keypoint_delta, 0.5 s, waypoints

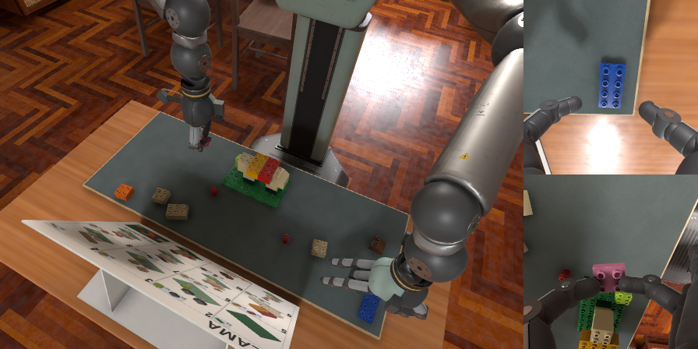R -118 582 532, 0 100 -1, 18 1 98, 17, tips 0 -19 129, 23 84 143, 0 15 131, -23 86 142. L 256 632 168, -1 100 0, 87 0 -50, 56, tips 0 37 134, 23 -102 129, 0 -37 138, -23 -103 129. Base. Camera 688, 4 80 59, 100 -5 0

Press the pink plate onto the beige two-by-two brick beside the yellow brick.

R597489462499500516504499483t500508496i500497502m500489494r500497501 L500500500485499508516500490t500489494i500500500m500509493r500500501 B500500500
